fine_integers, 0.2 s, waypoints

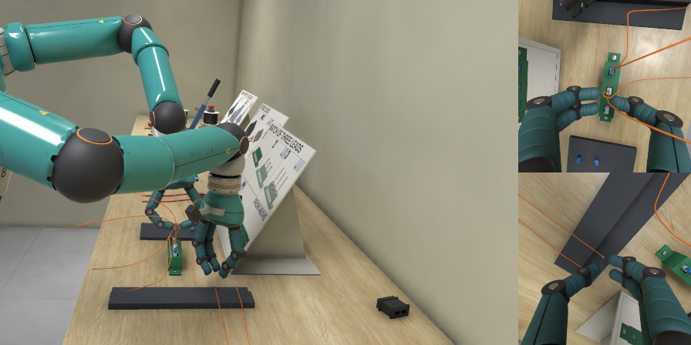R 548 -142 49, 0 -1 -100, -65 76 0, 11, tips 0 -15 145, 12 14 147, -12 14 147. L 480 3 68, 12 -28 -95, -99 -7 -10, 12, tips 0 15 129, 12 -14 130, -12 -14 131. Base. Camera 420 -1020 435, 21 95 -22, 98 -19 9
54847,-14210,4910,10924,-29389,80,1133,0,-1476,14504,1151,1383,14680,-1152,1353,14662,48016,308,6768,21737,-20531,4278,1216,0,1534,12931,1152,-1361,13037,-1151,-1424,13056,0,0,0

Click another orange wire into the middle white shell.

54820,-14239,4933,10967,-29483,49,1071,0,-1485,14503,1151,1373,14684,-1152,1257,14593,47781,150,6968,21990,-21721,1784,1181,0,1563,13009,1152,-1370,13029,-1151,-1435,13104,-66,-46,1
